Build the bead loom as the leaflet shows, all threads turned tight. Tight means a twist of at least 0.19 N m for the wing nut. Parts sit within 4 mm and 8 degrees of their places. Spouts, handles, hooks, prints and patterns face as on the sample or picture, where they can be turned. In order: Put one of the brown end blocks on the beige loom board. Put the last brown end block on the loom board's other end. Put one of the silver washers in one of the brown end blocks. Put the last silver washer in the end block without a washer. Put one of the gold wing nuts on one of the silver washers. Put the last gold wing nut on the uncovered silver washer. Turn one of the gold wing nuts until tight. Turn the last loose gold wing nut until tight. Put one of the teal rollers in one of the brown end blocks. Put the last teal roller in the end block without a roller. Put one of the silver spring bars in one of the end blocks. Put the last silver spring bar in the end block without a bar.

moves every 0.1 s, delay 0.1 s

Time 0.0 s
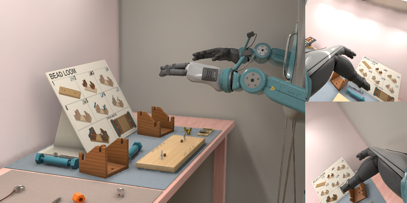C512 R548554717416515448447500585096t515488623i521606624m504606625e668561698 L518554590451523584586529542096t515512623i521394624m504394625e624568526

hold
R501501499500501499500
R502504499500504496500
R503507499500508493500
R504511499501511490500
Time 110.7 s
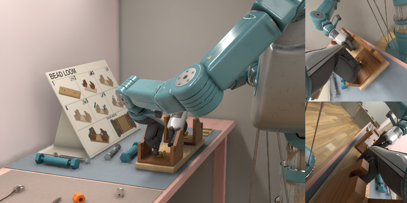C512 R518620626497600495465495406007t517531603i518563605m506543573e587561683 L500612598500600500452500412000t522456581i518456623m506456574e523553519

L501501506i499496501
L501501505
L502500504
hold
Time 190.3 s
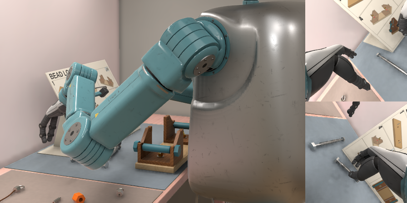C512 R466613626503599515402500521026t515527625i524568625m506567625e559576627 L433601587500600500580500441096t516512623i524395625m506394625e463579504

R501516500
R500511501
R500506501
hold
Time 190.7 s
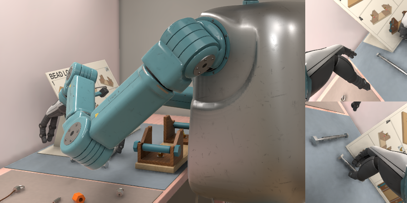C512 R466619626504599515402500521026t515527625i524568625m506567625e560577625 L433601587500600500580500441096t516512623i524395625m506394625e463579504

hold
Rt500503500i500498500m500498500
Rt500505500i500495500m500495500
Rt500505500
Rt500505500i500494500m500495500
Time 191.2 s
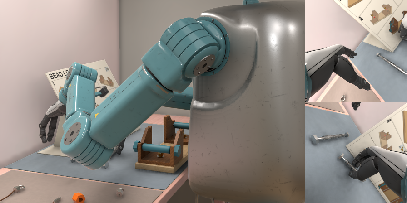C512 R466619626503599515402500521020t515530625i524565626m506564625e560577625 L433601587500600500580500441096t516512623i524395625m506394625e463579504

Rt500505500i500494500m500495500
Rt500505500i500494500m500495500
Rt500505500i500494500m500495500
Rt500501500i500497500m500499500
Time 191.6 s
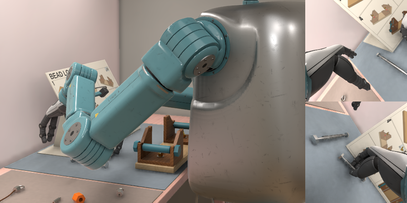C512 R466619626503599515402500521010t516534625i524559626m506559625e560577625 L433601587500600500580500441096t516512623i524395625m506394625e463579504

Rt500505498i499498499m500499499
Rt500507497i499497498m500498498
Rt500509497i499496498m500496498
Rm500496499
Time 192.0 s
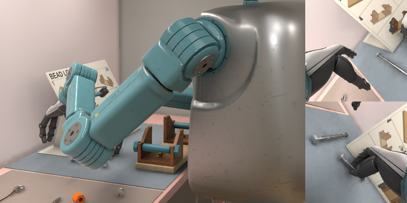C512 R466619626503599515402500521009t515535624i524558625m506559625e560577625 L433601587500600500580500441096t516512623i524395625m506394625e463579504

hold
hold
R500494500 L500491500500502500500t500496501i500502500m500502500
R500486500500499500500 L500481500500505500500t500488502i500507501m500508501
R500475500500495500500 L501474501500509499500t500483501i500512500m500513500
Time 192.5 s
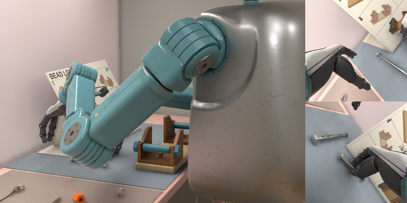C512 R466618626503599515402500521008t515535624i524558625m507558626e560577626 L433599587500600500579500439096t516510623i524397625m506395625e462578505

R500467500500490500500e499485515 L503475503500513498500t499485500i500508499m500512500
R500456500500485500500 L506483506501516498500t499489500m500512500
R501450500500482500500 L508494507501517498500t500488500i500505499m500512500
R503448501500481500500 L509499508501518498500t500485500i500511500m500512500
